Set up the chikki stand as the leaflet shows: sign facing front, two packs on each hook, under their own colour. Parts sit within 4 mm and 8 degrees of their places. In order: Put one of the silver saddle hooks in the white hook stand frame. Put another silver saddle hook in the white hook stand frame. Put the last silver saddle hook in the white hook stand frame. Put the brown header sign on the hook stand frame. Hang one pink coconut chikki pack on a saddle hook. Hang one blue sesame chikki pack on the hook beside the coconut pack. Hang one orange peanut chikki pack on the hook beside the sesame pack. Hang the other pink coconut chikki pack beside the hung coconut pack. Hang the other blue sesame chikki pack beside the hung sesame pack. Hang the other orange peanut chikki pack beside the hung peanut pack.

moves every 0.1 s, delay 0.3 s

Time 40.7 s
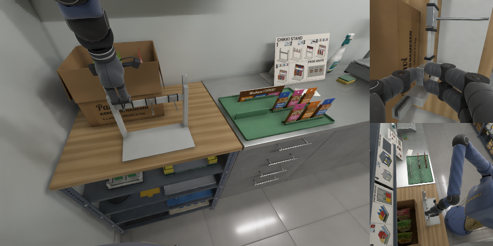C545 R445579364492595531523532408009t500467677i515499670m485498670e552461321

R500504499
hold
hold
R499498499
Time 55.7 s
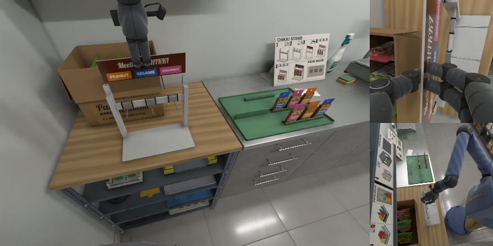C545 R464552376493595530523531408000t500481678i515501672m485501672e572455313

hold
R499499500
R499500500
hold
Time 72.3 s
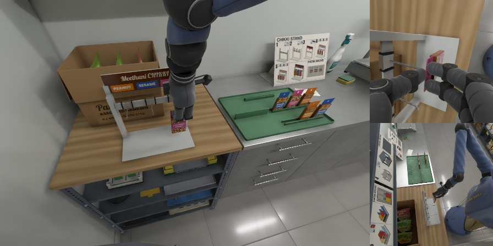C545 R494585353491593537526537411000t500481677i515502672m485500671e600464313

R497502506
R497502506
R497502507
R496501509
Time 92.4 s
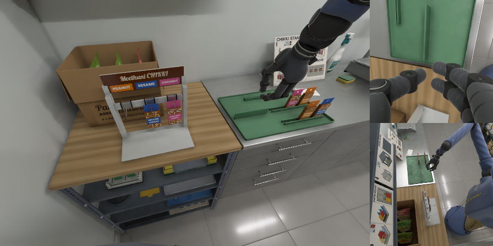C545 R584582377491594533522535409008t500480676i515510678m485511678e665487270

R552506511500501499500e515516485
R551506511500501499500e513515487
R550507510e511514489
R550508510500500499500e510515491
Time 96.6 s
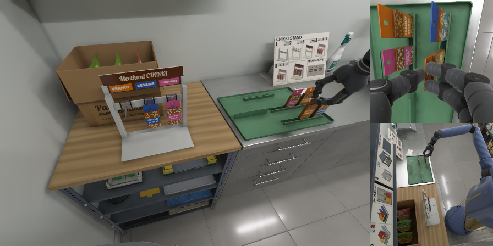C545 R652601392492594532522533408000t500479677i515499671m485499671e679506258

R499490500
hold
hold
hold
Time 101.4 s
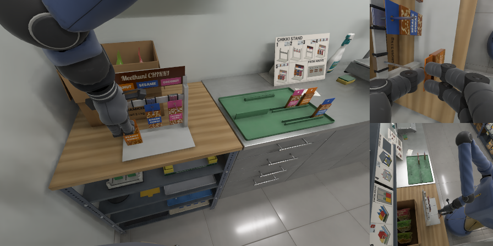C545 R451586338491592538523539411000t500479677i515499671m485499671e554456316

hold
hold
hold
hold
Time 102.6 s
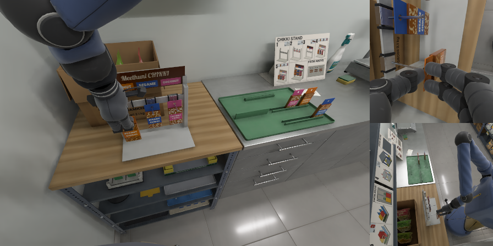C545 R450586343489591540522541412000t500479677i515499671m485499671e555457317

R497502506
R497502506
R497502506
R497501509
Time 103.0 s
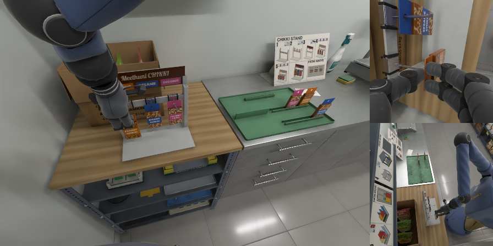C545 R450587346489591540522541412000t500479677i515499671m485499671e555459318

R496499511
R495499514
R495500515e500504504
R495499516e500503503
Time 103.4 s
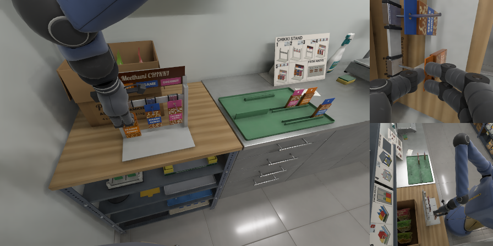C545 R449587350489591540522541412000t500479677i515499671m485499671e554460320

R496499514e500503503
R496499510
R497499506
R498499503
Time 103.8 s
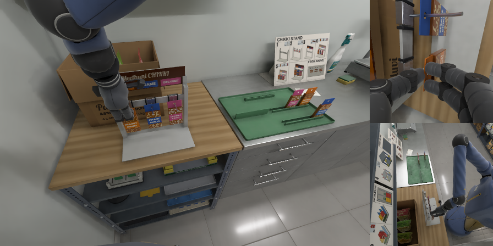C545 R447588357489591540522541412000t500479677i515499671m485499671e553462321

hold
hold
Rt500501499i500506503m500505503
Rt500501498m500506503
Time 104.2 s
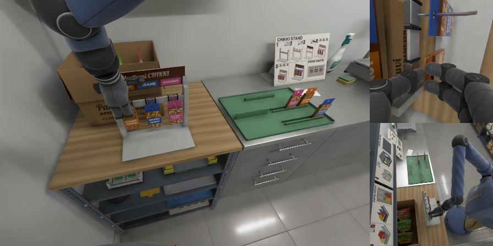C545 R446588359489591540522541412000t500479677i515499671m485499671e553462321

Rt500500498i500506503m500506503
Rt500501499i500505503m500506503
R500499499i500502502m500503502
Rm500501501
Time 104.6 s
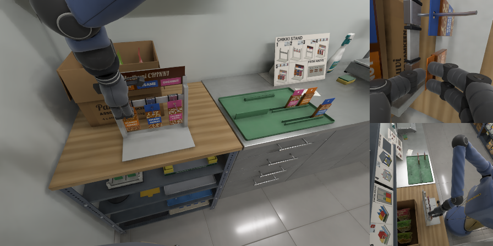C545 R446588359489591540522541412002t500480676i515505674m485504674e553462321

Rt500500501i500501501m500500501
Ri500501501
Ri500501501m500501501
Ri500501501m500501501
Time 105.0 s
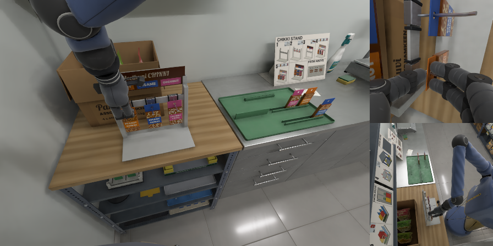C545 R446588359489591540522541412005t500480676i515507676m485507676e553462321

Ri500501501m500501501
Ri500502502m500502502
Ri500502501m500502501
hold
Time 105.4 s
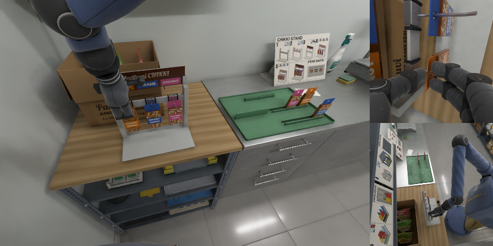C545 R446588359489591540522541412006t500480677i515509677m485508677e553462321

Rm500501500
R499495499
R499489499
R503482498
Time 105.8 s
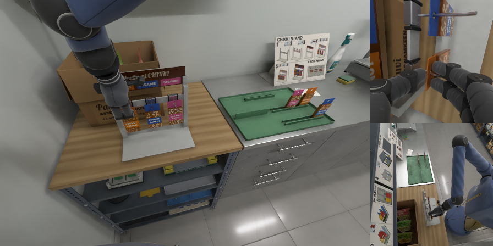C545 R446588359489591540522541412008t500480677i515510678m485510678e553462321

R509477495
R521478491
R536482486499500500500e540488487
R547487484e549490487
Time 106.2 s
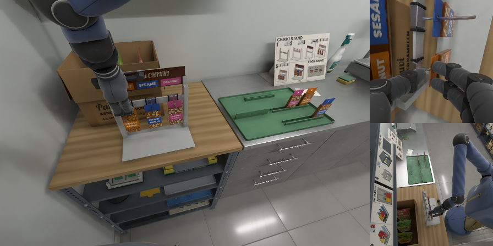C545 R448581358489591540522542412008t500480677i515511678m485510678e556459319

R553491487e554495488
R554496494e556501489
R554499503498500499500e556505490
R553500510e555509490
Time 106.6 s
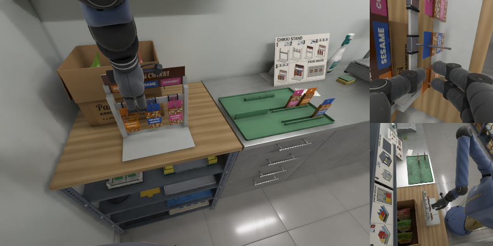C545 R466576353489591540522541412008t500480677i515511678m485510678e575455313

R553502515e553511490
R551503517499501499500
R550503519499501499500
R550504520
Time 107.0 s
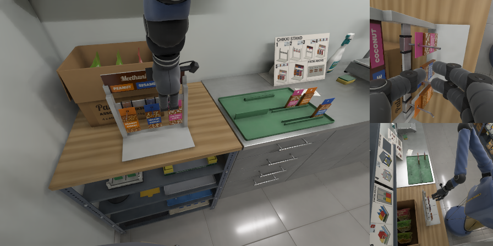C545 R490576356489592538522540411008t500480677i515511678m485510678e599458308

R550504521e544515486
R550504520499500499500e542514484
R549503519
R550504519
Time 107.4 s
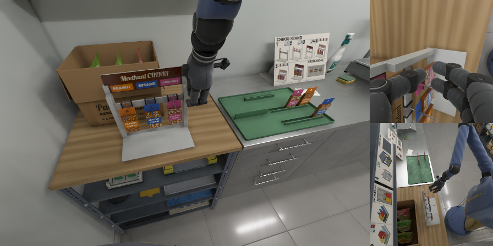C545 R512578365489592537522539411008t500480677i515511678m485510678e619464302

R551504520500501499500
R551504520e534516482
R550504519e531515482
R550503519499500499500e530516482
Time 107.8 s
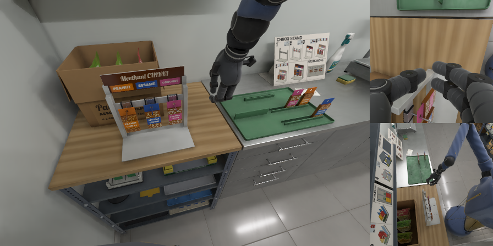C545 R534580374489593536522538410008t500480677i515511678m485510678e636472295

R550504519e528517483
R551505519500501499500e526517484
R551504519500501499500e524516485
R550504519e522515485
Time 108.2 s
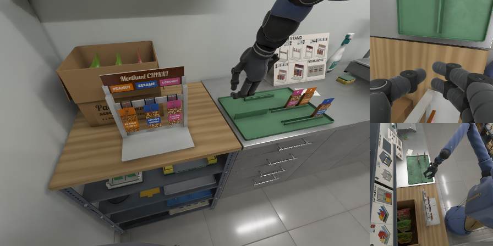C545 R556582382490593535522536409008t500480677i515511678m485510678e648478288

R550504519
R551504519500501499500
R551504518
R550504519500500499500e512512492
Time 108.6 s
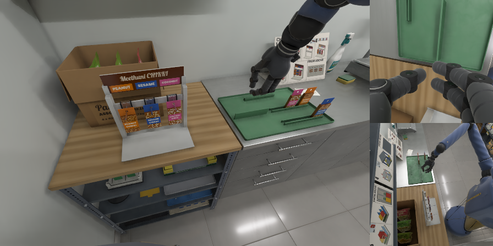C545 R578585391490593534522536409008t500480677i515511678m485510678e657484281

R549504519500500499500e510510494
R548505518e509510495
R548506517500501499500
R548506518
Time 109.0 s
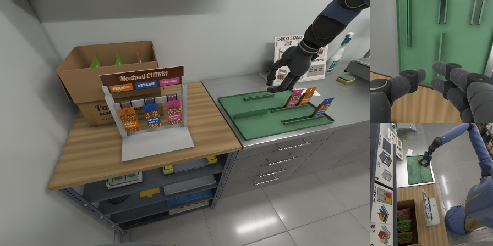C545 R601587399491594533522534409008t500480677i515511678m485510678e662489277

R548506518
R546507517500500499500
R545508517e501509507
R543510516499501499500
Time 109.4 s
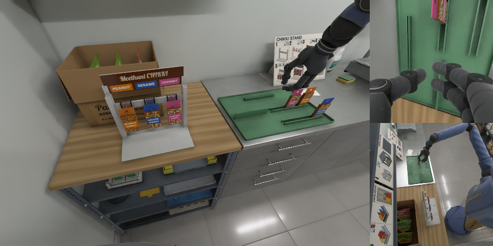C545 R622591406491594533522534408008t500480677i515511678m485510678e665493276

R539512515
R531514511
R518515506e507522506
R507511502e508522504
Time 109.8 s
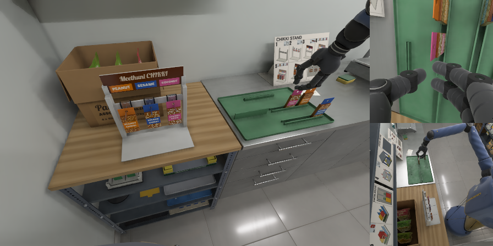C545 R641596413491595531521532408008t500480677i515511678m485510678e666497279

R501504500e504514503
hold
R497498499
hold
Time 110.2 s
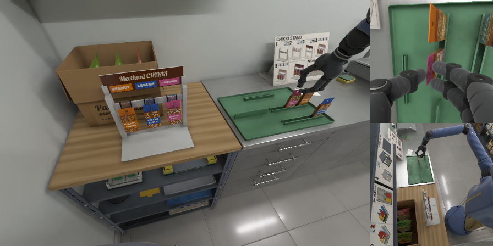C545 R647601415492595531521532408008t500480677i515511678m485510678e668503280

hold
R498505502501499499500
R497510503
R498511502
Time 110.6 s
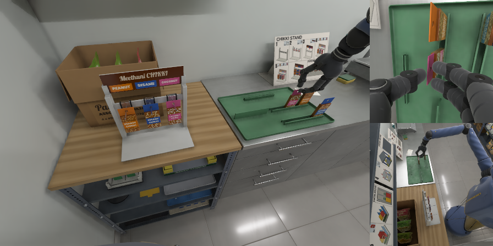C545 R646600415492595532521533408008t500480677i515511678m485510678e668503280

R498509499
R498504498
hold
R499498499
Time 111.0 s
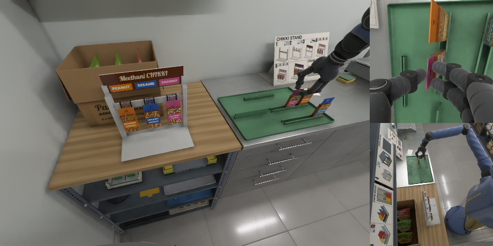C545 R646605416492594532522533408008t500480677i515511678m485510678e668506281

hold
Ri500495498m500494498
Ri500494497m500494497
Ri500494498m500494498
Ri500496498m500496498
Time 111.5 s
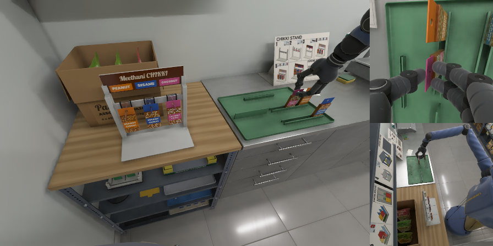C545 R646606416492594532522533408008t500480677i515511678m485510678e668506281

Ri500497498m500497498
hold
Ri500498498
Rt500501499i500498498m500498498
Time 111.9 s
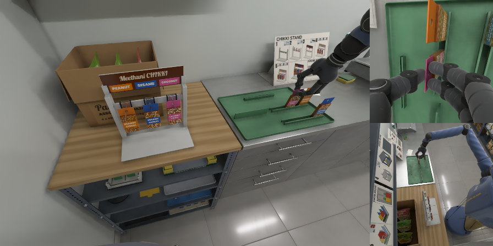C545 R646606416492594532522533408002t500480677i515504676m485504675e668506281

Rt500502499i500497498
Rt500503498i500496497m500497498
Ri500495497
Rt500503499i500495497m500496498
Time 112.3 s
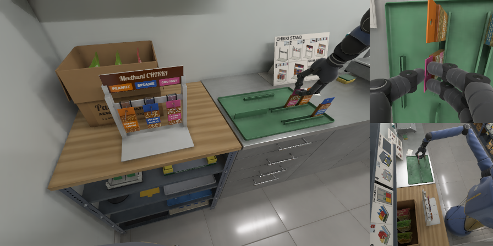C545 R646606416492594532522533408000t500479677i515502673m485502673e668506281

Rt500504499i500494497m500496497
Rm500495497
Rt500505500m500495497
R498497499
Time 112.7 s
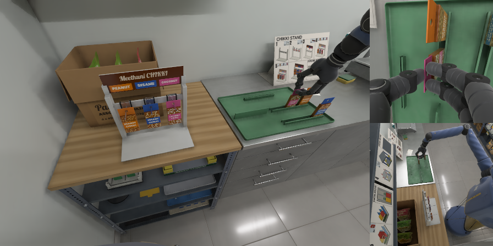C545 R646606416492594532522533408000t500479676i515500672m485501672e668506281

hold
hold
hold
R499488499
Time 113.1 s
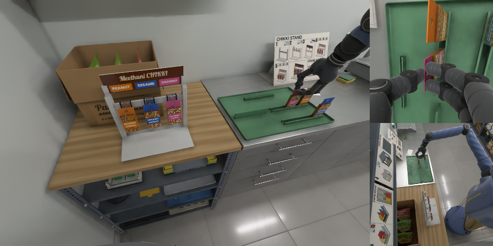C545 R646606416492594532522533408000t500480678i515499672m485500672e668506281

R499477499
R498469499
R497469499
R498474500
R499481500
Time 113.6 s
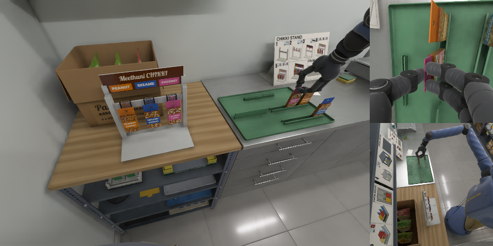C545 R646600416492594532522533408000t500480678i515499672m485500672e668503280

R499490500
hold
hold
hold
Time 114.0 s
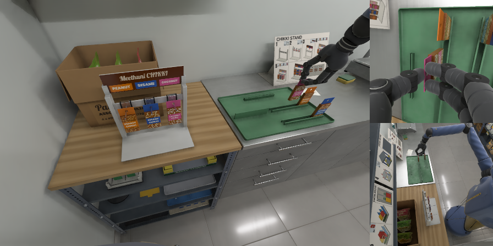C545 R646591416492594532522533408000t500480678i515499672m485500672e666499279

R486497493e501499498
R473497486e502497494
R461496480e503497492
R454496477e504499492
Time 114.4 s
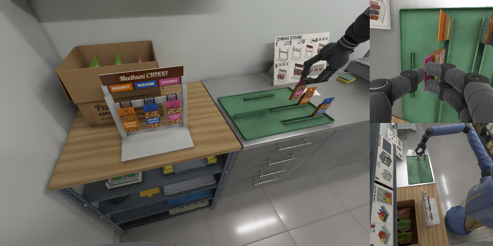C545 R646591416492594532522533408000t500480678i515499671m485500672e666499279

R450497476500500501500e503499494
R449497476e502498495
R450497476500500501500e500497498
R451496476e499497500
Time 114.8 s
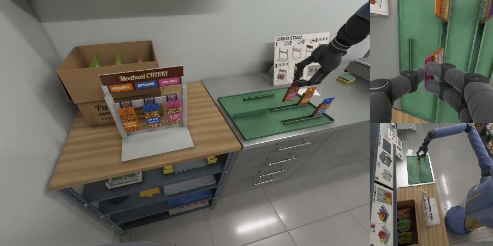C545 R629590408493594533522534409000t500479678i515499671m485500671e667497275

R450496476e498497501
R450497477500500501500e496496503
R450497477e495495505
R451497477e494494506
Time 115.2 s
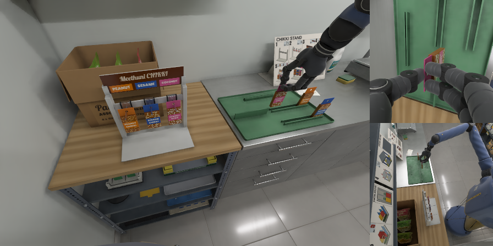C545 R608589398492594534522535409000t500479678i515499671m485500671e667494275

R452497477500499501500e492494508
R453496477
R453496477500500501500
R453497478
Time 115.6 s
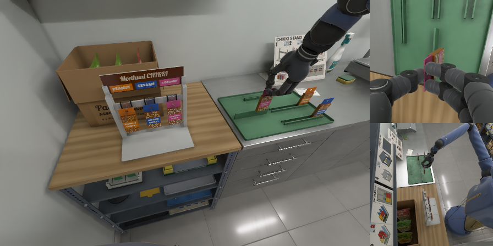C545 R588589389492594534521535409000t500479678i515499671m485500671e663490278

R454497478e485491513
R454497479e483489514
R455497479e482490515
R455497479501500501500e482491515
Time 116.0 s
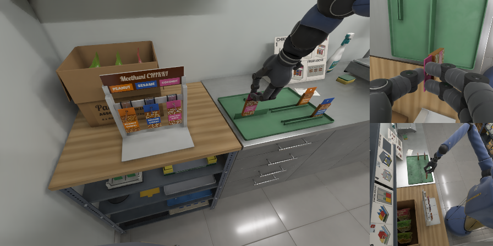C545 R570588380491593535521536409000t500479678i515499671m485500671e659488282

R456497479e480490516
R456497479e478489517
R456497480e476490517
R457498481e475490517
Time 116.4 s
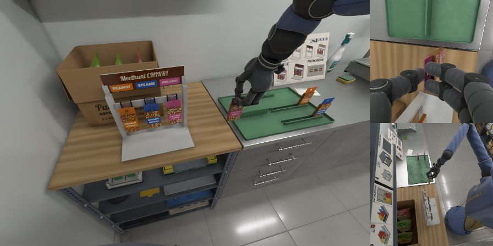C545 R549587371491593536521537409000t500479678i515499671m485500671e647480291

R458497481e474490517
R459497481500500501500e473490516
R459498482e471490516
R460498483
